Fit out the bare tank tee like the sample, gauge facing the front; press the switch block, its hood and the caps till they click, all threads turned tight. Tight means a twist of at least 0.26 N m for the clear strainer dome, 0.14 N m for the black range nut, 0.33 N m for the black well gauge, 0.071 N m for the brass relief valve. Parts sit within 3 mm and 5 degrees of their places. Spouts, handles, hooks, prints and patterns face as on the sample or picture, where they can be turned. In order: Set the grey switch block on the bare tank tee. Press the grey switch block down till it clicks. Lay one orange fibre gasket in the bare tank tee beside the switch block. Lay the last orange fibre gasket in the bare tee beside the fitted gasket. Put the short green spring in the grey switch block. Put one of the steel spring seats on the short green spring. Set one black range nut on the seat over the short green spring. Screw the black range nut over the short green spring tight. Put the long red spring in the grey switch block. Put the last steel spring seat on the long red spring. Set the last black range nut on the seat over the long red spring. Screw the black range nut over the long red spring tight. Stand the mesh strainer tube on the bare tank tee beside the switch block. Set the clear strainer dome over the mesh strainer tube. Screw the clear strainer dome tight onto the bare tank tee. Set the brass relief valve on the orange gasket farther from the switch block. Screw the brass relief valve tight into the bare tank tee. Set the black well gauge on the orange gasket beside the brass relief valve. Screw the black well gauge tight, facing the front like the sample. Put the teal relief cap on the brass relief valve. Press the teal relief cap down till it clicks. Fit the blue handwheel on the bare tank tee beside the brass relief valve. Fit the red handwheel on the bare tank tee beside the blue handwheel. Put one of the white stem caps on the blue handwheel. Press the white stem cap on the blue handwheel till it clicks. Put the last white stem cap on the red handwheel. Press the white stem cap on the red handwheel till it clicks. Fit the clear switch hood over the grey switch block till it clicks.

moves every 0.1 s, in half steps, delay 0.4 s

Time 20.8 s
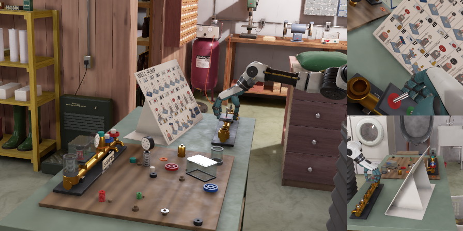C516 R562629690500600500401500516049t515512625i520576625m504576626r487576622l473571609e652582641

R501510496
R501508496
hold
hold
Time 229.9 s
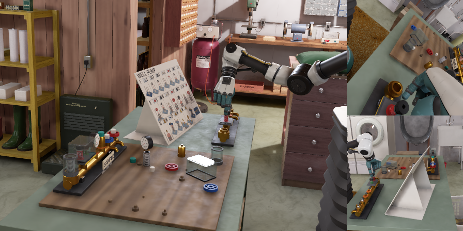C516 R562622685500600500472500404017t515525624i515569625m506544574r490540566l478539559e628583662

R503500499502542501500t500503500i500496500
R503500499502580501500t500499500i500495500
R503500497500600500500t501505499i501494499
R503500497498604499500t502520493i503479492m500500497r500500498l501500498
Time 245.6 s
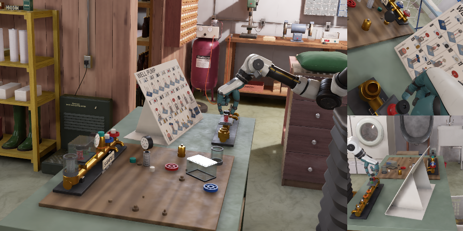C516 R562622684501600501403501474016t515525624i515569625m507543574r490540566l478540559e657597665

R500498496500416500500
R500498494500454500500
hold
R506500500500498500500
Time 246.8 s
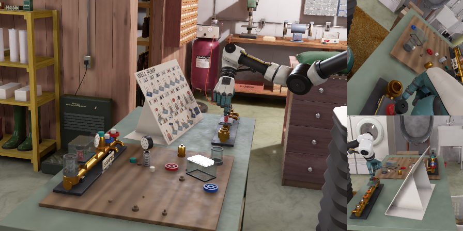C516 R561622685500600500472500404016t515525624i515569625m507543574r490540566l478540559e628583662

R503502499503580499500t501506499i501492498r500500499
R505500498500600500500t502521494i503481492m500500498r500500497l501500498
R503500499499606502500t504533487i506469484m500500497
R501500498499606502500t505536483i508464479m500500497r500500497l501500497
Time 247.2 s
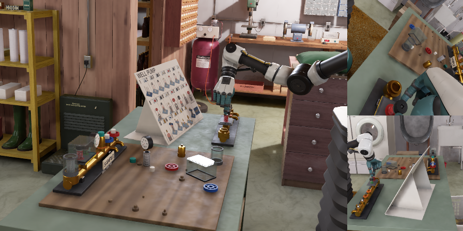C516 R561621685500600500470500404011t515528624i515563626m507543574r490540566l478540559e628583662

R501500496499606502500t506536483i508463479m500500497r500500497
R501500496499606502500m500500497r500500497l501500498
R501500496502608501500m500500497r500500497l500500498
R501500498502608501500t509536483m500500497r500500497l500500498
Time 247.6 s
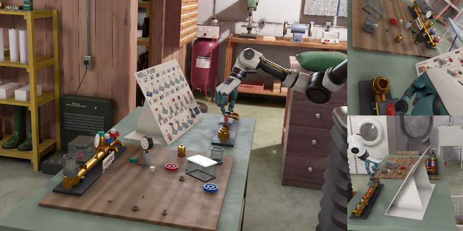C516 R561622685501600501416501446006t514531623i516561625m507543572r490540564l479540558e648591667

R501500498502608501500
R501500498500608500500m500500497r500501497l500501498
R501500496500606500500
R501500496501606498500m500500497l500501498
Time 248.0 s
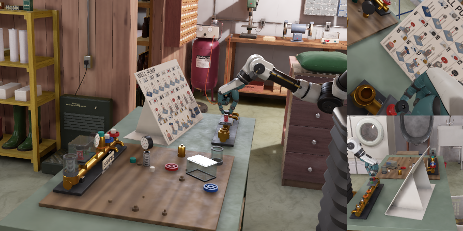C516 R561622685501600500401501516005t511532623i516560625m507543568r490540560l479540555e658600662

R501500496503608499500
R501500496503608499500t510536483m500501498r499501499l500501499
R501500496501606498500
R500500496501606498500
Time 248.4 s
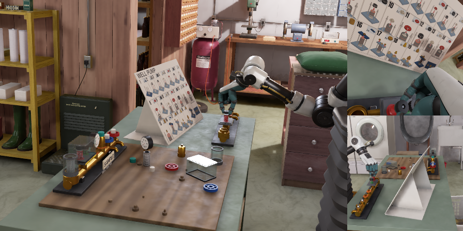C516 R561622685500600499431501572005t512532623i516560625m507543566r490541558l479541553e648609644

R500500496501600498500t509536482i507464480r500502499
R500500496501566498500
hold
R500498496500506500500
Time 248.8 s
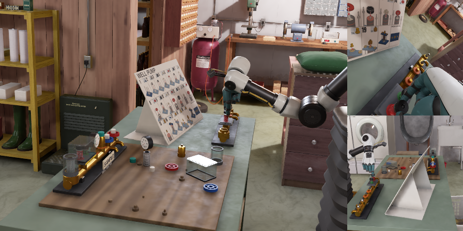C516 R561622685500600499497501600006t513531624i516560625m507544563r490542556l478542551e631606632

hold
hold
Rt504519493i503480492
R498500495500498500500t499500500i500499500
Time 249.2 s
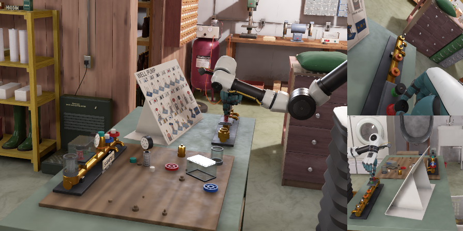C516 R562622685500600500543500590006t514532623i516561625m507544563r490543556l478542551e621599630

R500500496499492502500t500498500i500502500
R500500496499478502500t500496500i500503500
R501500498500444500500t501494500i500504499m500499503r500499502l500499501
R501500498500408500500i500504499m500499506r500496504l500500503
R503500499500388500500t501497501i499504500m499498507r500499505l500499504
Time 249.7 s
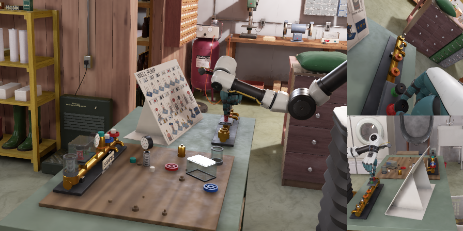C516 R561622685500600500543500590008t513531623i516563626m507544563r490543556l478542551e620599630

R503500499502384501500i499501500m499500506r500499503
R501500498502384501500m499501505r500501504l501498505
R501500498500384500500i500499500m500500502r500500504l501498503
R501500498499384502500m500500502l501499503
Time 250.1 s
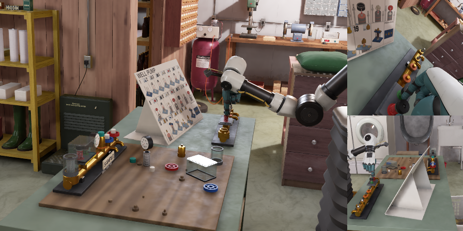C516 R561622685500600499499501600015t514526623i516568625m507543567r490541559l478541553e628605631

R501500496499384502500m500500502r500500502
R500502496497384501500r500500502l500500501
R500500496498384499500m500501501
R501500498498390499500r500499501
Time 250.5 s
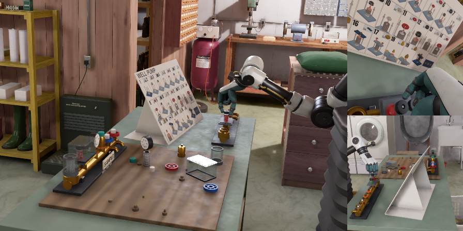C516 R561622685501600500427501568016t515525624i515569625m506543572r490541564l479539558e646609642

R500500500497394501500
R500500500497394501500
R500498500497394501500
R500498500500392500500
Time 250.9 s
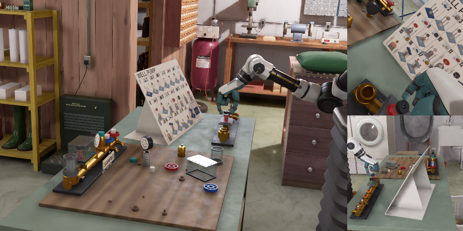C516 R561622684502600501400502494016t515525624i515569625m506543574r490541566l478539559e657600662

R498500499500394500500
R500500496500412500500
R500498494500450500500
hold
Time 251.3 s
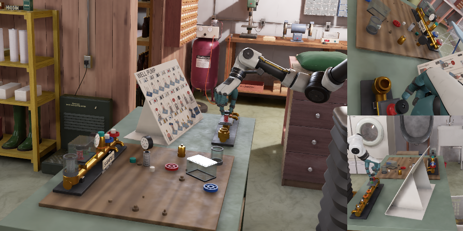C516 R561622685501600500430501429016t515525624i515569625m506544574r490540566l478539559e647591667

hold
R504502500
R503502499t501505500i500495500
R503502499
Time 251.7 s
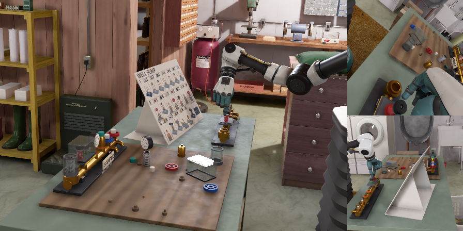C516 R561622685500600500472500404016t515525624i515569625m506544574r490540566l478539559e628583662

Rt500505500i500495500
Rt500504500i500495500
R505500498500506500500t500504500i500495500
R504502500500538500500t501505498i501494498
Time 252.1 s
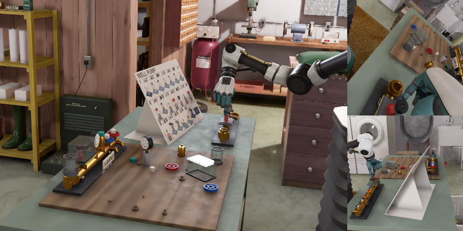C516 R561622685500600501472501404013t515527624i515567625m506544574r490540566l478539559e628583662

R503502499500576500500t502520493i503480492m500500498r500500498l501500498
R503502499500598500500t504533485i506467484m500500497r500500497
R503500499499606502500t505537482i508463480m500500497r500500497l501501497
R503500499499608502500m500500497r500500497
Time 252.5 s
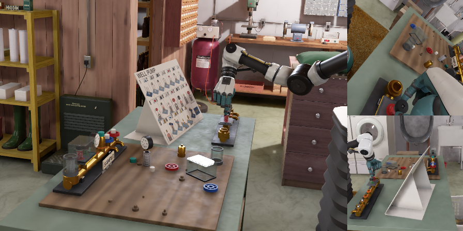C516 R561622685500600501468501405008t515530625i515563626m506544574r490540566l478539559e628583662

R503500497500606500500m500500497r500500497l501500498
R501500498500606500500t507536482m500500497r500500497l500500498
R501500498502606501500m500500497r500500497l500500498
R501500498502606501500
